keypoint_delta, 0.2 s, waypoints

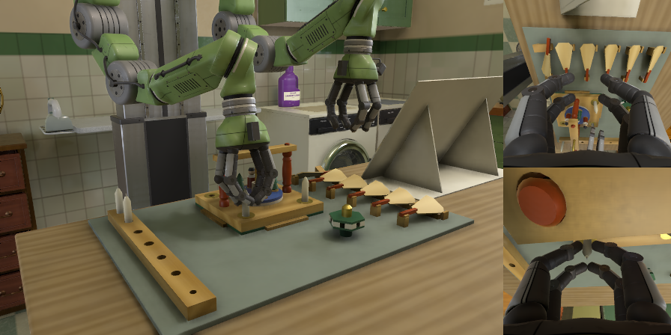R -8 238 688, 9 98 -18, 88 1 48, 12, tips 19 -14 145, 18 14 146, -18 7 143, -18 -8 143. L 218 136 892, -6 100 -4, 54 0 -84, 38, tips 18 27 147, 18 -27 147, -18 -27 147, -18 27 147. Base. Camera 309, 0 25 97, 100 1 0

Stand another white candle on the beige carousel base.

R500497501485499490515500507t500489500i500511500m500513502r500487502 L500500500502500496498500504t500500500i500500500m500500500r500500500 B500500500
